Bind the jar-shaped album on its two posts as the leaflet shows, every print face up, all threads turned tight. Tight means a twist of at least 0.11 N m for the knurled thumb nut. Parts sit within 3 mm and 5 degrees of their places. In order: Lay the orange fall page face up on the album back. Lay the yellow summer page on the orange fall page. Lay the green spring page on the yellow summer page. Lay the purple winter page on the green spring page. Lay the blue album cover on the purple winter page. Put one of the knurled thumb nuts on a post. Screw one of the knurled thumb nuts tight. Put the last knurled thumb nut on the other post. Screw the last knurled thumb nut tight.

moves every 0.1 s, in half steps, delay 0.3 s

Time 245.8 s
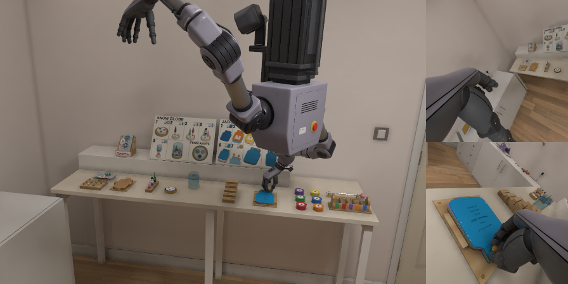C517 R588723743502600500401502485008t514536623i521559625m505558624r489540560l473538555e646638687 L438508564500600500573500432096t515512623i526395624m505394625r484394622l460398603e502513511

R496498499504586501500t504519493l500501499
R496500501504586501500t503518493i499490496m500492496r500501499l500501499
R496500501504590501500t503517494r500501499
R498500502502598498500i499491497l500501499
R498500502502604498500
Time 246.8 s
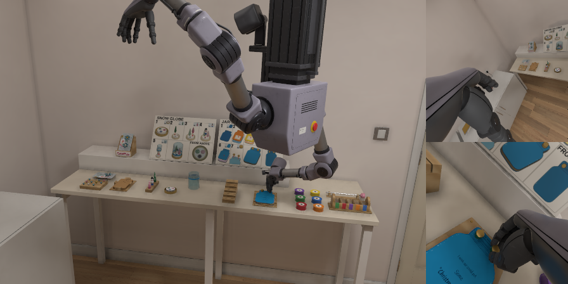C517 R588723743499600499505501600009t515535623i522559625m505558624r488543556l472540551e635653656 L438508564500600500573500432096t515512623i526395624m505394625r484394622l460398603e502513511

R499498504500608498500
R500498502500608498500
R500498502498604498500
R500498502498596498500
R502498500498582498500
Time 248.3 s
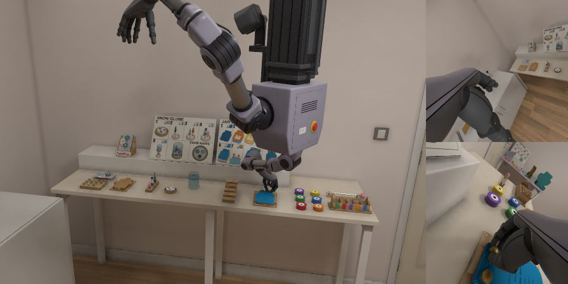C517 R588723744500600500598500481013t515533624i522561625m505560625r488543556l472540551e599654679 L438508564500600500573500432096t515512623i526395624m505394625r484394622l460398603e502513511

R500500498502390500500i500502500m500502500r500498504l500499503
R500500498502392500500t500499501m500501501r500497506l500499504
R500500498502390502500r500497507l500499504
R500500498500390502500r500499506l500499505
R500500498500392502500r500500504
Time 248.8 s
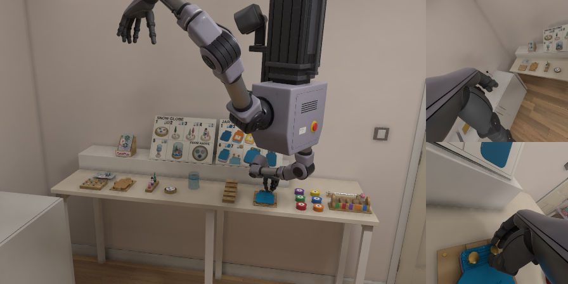C517 R588722743501600499577500563020t514530624i522564625m505564624r488542556l472540551e614658661 L438508564500600500573500432096t515512623i526395624m505394625r484394622l460398603e502513511

R500500500500392502500m500501500r500501503l500499504
R502500498500390502500
R502498500499396504500
R502498500499404504500
R502498500499406504500
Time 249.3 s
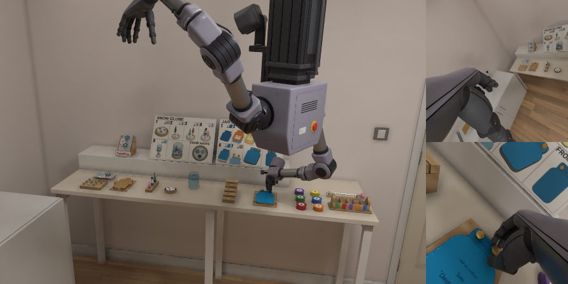C517 R588723743502600499487501599021t514529625i522565625m505565625r489540565l473538558e638652656 L438508564500600500573500432096t515512623i526395624m505394625r484394622l460398603e502513511

R502498500498412502500
R502498502498412502500
R502498502498408502500
R500496502498404502500
R500496502498400502500
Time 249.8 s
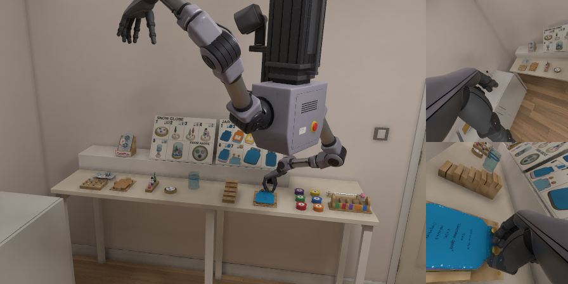C517 R588723742502600501415501552022t514529625i522565625m505566625r489540566l473538560e653641671 L438508564500600500573500432096t515512623i526395624m505394625r484394622l460398603e502513511

R498496502496396501500
R498498502496392501500m500500501
R498498502496392499500
R500500500496396499500
R498500500497404497500
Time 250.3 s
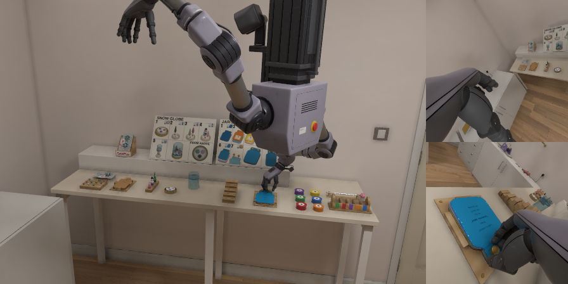C517 R589723743501600502406502465022t514529625i522565625m505565625r489540566l473538560e643639690 L438508564500600500573500432096t515512623i526395624m505394625r484394622l460398603e502513511

R498500500497418497500t501502500m500499500
R498500500498438498500t501507499i500497500m500497499r500500499l500500499
R500500500498458498500t501502500i500499500m500499500r500499500l500499500
R500500500498480498500t500499500i500499500m500499500l500499500
R498500500r500500501l500500501
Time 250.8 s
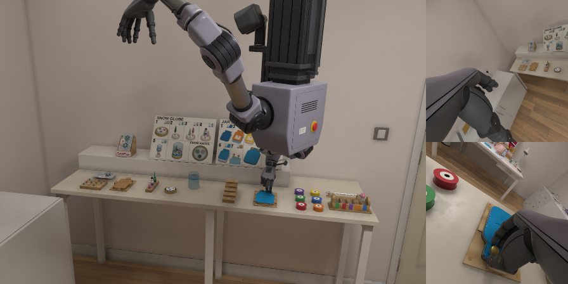C517 R588723743499600501470500405021t515529625i522565625m505565626r489540566l473538560e616643698 L438508564500600500573500432096t515512623i526395624m505394625r484394622l460398603e502513511

hold
Rl500501500
Rt500503500i500497500m500496500
R500500500500502500500t500505500i500495500m500495500
R500500500500510500500t500501500i500499500m500499500
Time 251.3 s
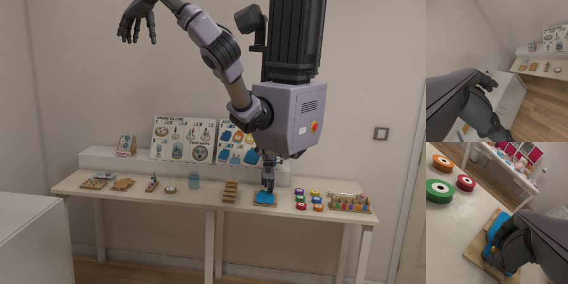C517 R588723743500600500489500401019t515530624i522563625m505563625r489540566l473537560e609643699 L438508564500600500573500432096t515512623i526395624m505394625r484394622l460398603e502513511

R502500498500522500500t501508498i500497499m500497498r500500499l500500499
R502500498500540500500t501515495i500494498m500494497r500500497l500500497
R502500498500562500500t501514495
R500500500500582500500t502518493i499492497m500493496r500500497
R500500498502598500500t503519493i499491497m500492496r500500497l500500498
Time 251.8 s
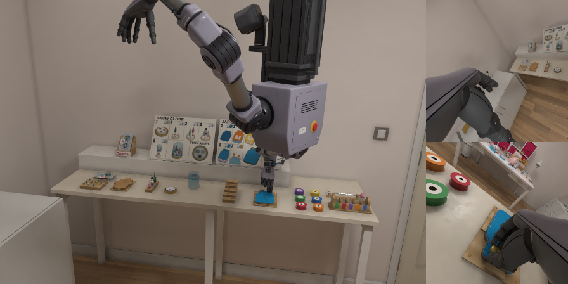C517 R588723743500600500477500403012t515533624i522560625m505560625r489540566l473538559e612643699 L438508564500600500573500432096t515512623i526395624m505394625r484394622l460398603e502513511

R500500498502606502500t504521492i499489496m500490496r500500497l500500498
R500500498502606502500t504525489i499487495m500489495r500500497l500500498
R498500498502608502500r500500497l500500498
R498500498502608502500t504523490i499488495m500490495l500501498
R498500498502602502500t504521492i499489496m500491496r500501497l500501498
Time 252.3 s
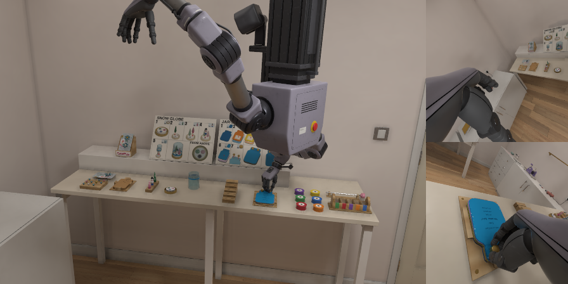C517 R589723743502600500413502451008t514536623i522559625m505558624r489540561l473538555e635641693 L438508564500600500573500432096t515512623i526395624m505394625r484394622l460398603e502513511

R498500500502596502500t504520492l500501498
R498500500503588503500t504519492i499490496m500492496l500501498
R498500500504588501500t503518493r500501499
R496498499504588501500t503517493i499491496l500501499
R496498501504588501500t503518493i499490496r500502499
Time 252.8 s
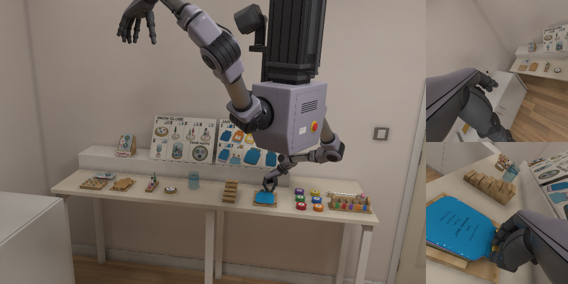C517 R588723743501600499409502541008t515536623i522560625m505558624r488541557l473539552e652639678 L438508564500600500573500432096t515512623i526395624m505394625r484394622l460398603e502513511

R496500499502596498500t503520492i499489496
R498500502502604498500t503522491i499488496m500491496
R497500503504606499500t503523490m500490495
R497500503502610498500
R497498503502608498500t504522491
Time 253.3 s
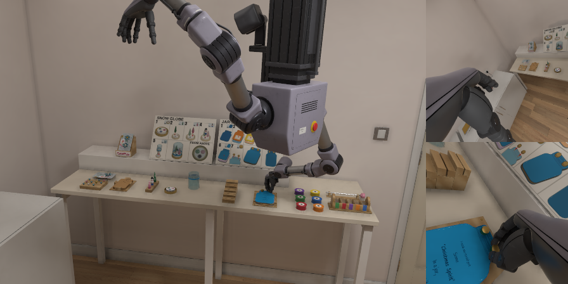C517 R588723742500600499469501595008t515536623i522560624m505558624r488543556l472540551e644649659 L438508564500600500573500432096t515512623i526395624m505394625r484394622l460398603e502513511

R499498504503608497500
R500498502501608496500t504521492m500491496
R500498502500608498500
R502498502500608498500
R502498502498608498500t503520492i499489496m500492496
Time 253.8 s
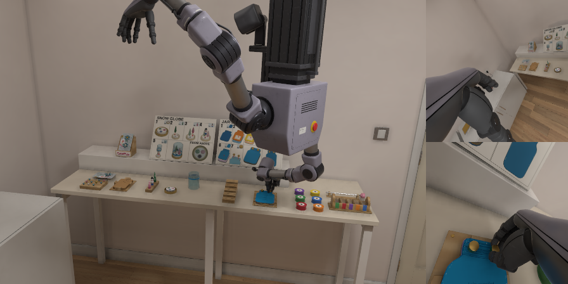C517 R588724743499600500564500577008t515536623i522559625m505558624r488543556l472540551e621657657 L438508564500600500573500432096t515512623i526395624m505394625r484394622l460398603e502513511

R502498502498598498500
R502498502498586498500t503519493i499490496m500493497
R502498500498568498500
R502498500498546500500t502513496i499493498m500495498
R502498500498522500500t500503499i500498499m500499499
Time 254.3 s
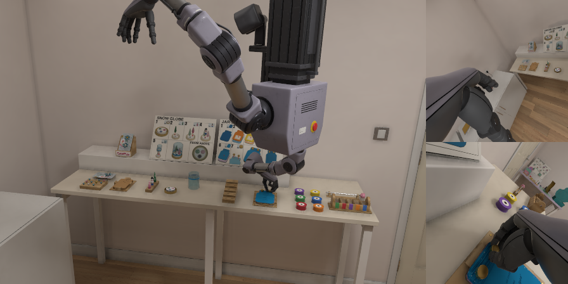C517 R588724743500600501600500492008t515536623i522559625m505558624r488543556l472540551e602655674 L438508564500600500573500432096t515512623i526395624m505394625r484394622l460398603e502513511

R502498500498502500500t500500499i500501500m500501500
R500498500500484500500t500500499
R500496500500466500500t501500500i500501500m500501500
R500496500500444500500i500501500
R500498500500424500500t500498500i500503500m500503499
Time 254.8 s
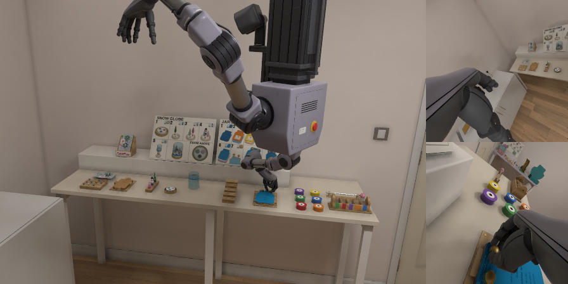C517 R588723744500600500594500467012t515533624i522560625m505559624r488543556l472540551e598652682 L438508564500600500573500432096t515512623i526395624m505394625r484394622l460398603e502513511

R498500498500406500500m500503499
R498500498500396500500t500498499i500501500
R500500498502394500500t500498500i500501500m500501501r500499503l500499502
R500500498502394500500m500501501r500497506l501498505
R500500498500392500500t500498501m500501501r500497506l501498506
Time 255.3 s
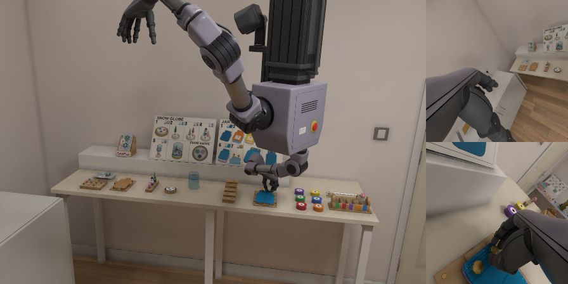C517 R588723743500600499594500533017t515531624i522564625m505563624r488543556l472540551e605656670 L438508564500600500573500432096t515512623i526395624m505394625r484394622l460398603e502513511

R500500500500392502500i500501501r500498506l500499505
R500500500502390502500m500501501r500500505l500500504
R500500498502390502500
R500500498499392504500r500500502
R502498500499396504500
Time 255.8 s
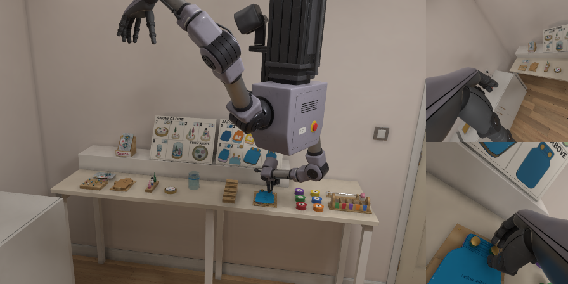C517 R588723743501600499523500597021t515529624i522565625m505564625r489540563l473538557e626656656 L438508564500600500573500432096t515512623i526395624m505394625r484394622l460398603e502513511

R504496501500400502500
R502498500498408502500
R500500500498412502500
R502500500498412502500
R502498500498410502500
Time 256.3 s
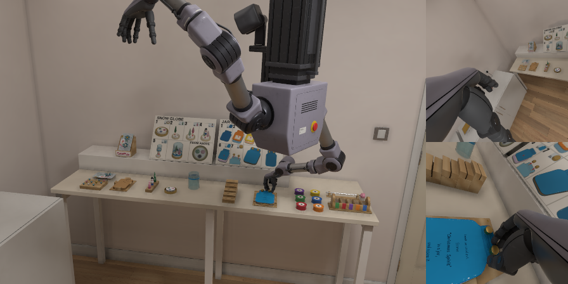C517 R588723743502600501434501575022t515528624i522565626m505565626r489540566l473538559e648646663 L438508564500600500573500432096t515512623i526395624m505394625r484394622l460398603e502513511

R500496502496408501500
R498496502495404503500
R498496502495396503500
R500496502496394501500m500501500
R498498502496394499500
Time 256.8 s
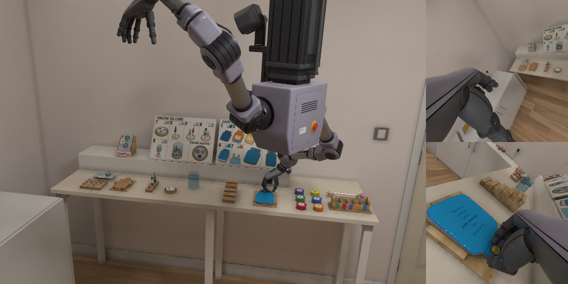C517 R589723743502600501400502500021t515528624i522565626m505564625r489540566l473538559e651638682 L438508564500600500573500432096t515512623i526395624m505394625r484394622l460398603e502513511

R498500502496396499500
R498500500496402499500
R498500500498410500500t500502500i500499500m500498500
R498500500498432498500t500504499i500497499m500498499
R498500500499450496500t501509498i500494498m500496498r500500498l500500498
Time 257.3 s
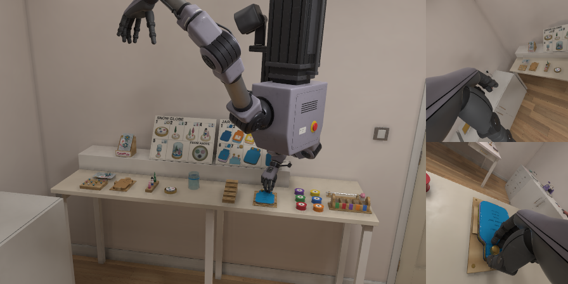C517 R589723743500600501444501417022t515528624i522565626m505565625r489540566l473538559e628642696 L438508564500600500573500432096t515512623i526395624m505394625r484394622l460398603e502513511

R498500500498474498500t500501500i500499500m500499500r500501500l500499500
Rt500498501i500502501m500501501r500500501
Rt499496501r500500501
Ri500501500l500500501
Rt500501500i500497500m500498500
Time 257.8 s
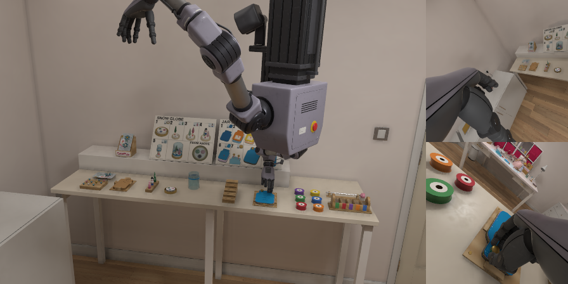C517 R589723743500600500487500401015t516533624i522562625m505562625r489540565l473538559e610643699 L438508564500600500573500432096t515512623i526395624m505394625r484394622l460398603e502513511

R500500502500498498500t500505500i499494500m500495500
Rm500495500
Rt500505500i499494500m500495500
R500498500500504500500t500503499i500497499m500498499
R498500500500518500500t501508498i500495498m500496498r500500498l500501498
R500500500500534500500t501513495i500494497m500494496r500500497l500500497
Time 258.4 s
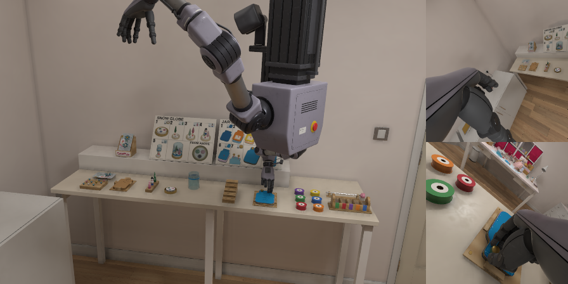C517 R588723743501600500488500401012t515533625i522560626m505560626r489540566l473537560e609643699 L438508564500600500573500432096t515512623i526395624m505394625r484394622l460398603e502513511

R500500500500554500500t501514495m500494497r500500497
R500500500500572500500t502515495i499493498m500493497r500500497l500500498
R500500500502588502500t502514496r500500497l500500498
R500500500502600502500r500500497l500500498
R500500500502606502500r500500497l500500498
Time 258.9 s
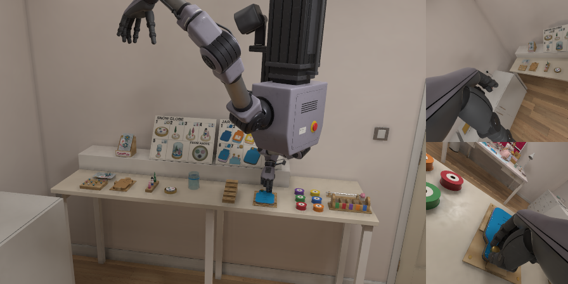C517 R588723743501600500465501406010t515534624i521558625m505559625r489540563l473537557e616643698 L438508564500600500573500432096t515512623i526395624m505394625r484394622l460398603e502513511

R502500500502606502500
R502500500502606500500r500501497l500501498
R502502500502604500500
R502502500504598501500
R502502500504590501500r500501499l500501498
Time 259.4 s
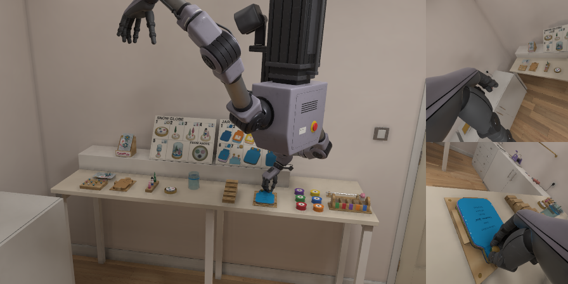C517 R588723743501600500405501470009t515535624i521558626m505560625r489540559l473538554e643639689 L438508564500600500573500432096t515512623i526395624m505394625r484394622l460398603e502513511

R502500500504588501500
R502500500504586501500
R500500500502588498500
R500500500502594498500
R500502502503598497500
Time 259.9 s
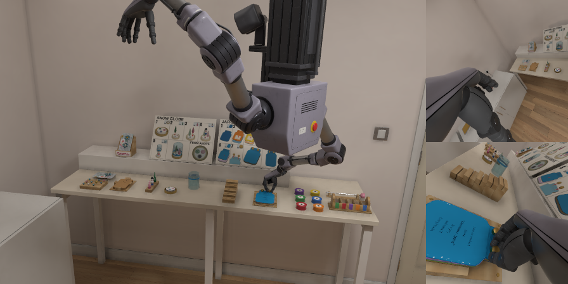C517 R588723743501600499416501555009t515535624i521558626m505560625r488542556l472539552e652641672 L438508564500600500573500432096t515512623i526395624m505394625r484394622l460398603e502513511

R500502502503604497500
R502500500503606497500
R504500501503606497500t505514496r500501499l500501499
R504500501503602497500
R502500500500594498500
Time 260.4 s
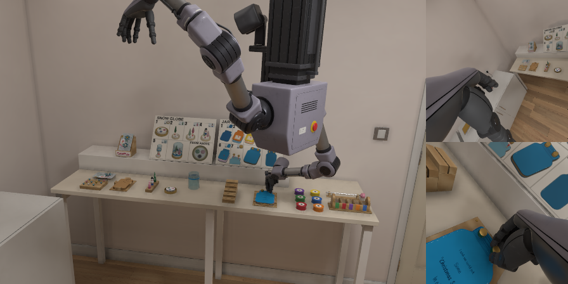C517 R588723743500600499488501599009t513534624i521557625m505560625r488542556l472539551e638652657 L438508564500600500573500432096t515512623i526395624m505394625r484394622l460398603e502513511

R502500498500582498500
R502500498500564498500
R502500498498544498500t502509497i500495498m500495498
R502500500498522498500t500502500i500499500m500499500
R500500500498502498500t499500500i500501500m500501500
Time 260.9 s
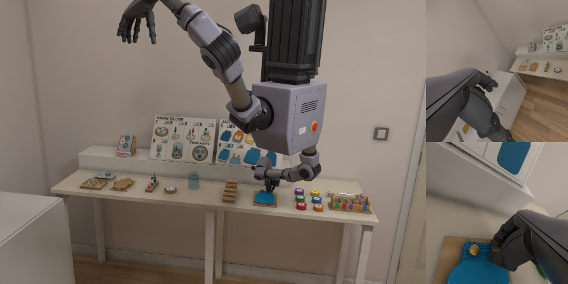C517 R588723743500600500571500571009t515534624i521558626m505559625r488543555l472540550e616657659 L438508564500600500573500432096t515512623i526395624m505394625r484394622l460398603e502513511

R500498500500490500500t500499500
R500498498500480500500i500501500m500501500
R500498500500464500500t500499500i500501500m500501500
R500500500500456500500t500497500i500503500m500504500
R500500500500462500500t500495499i501507499m500506499r500498504l500499503
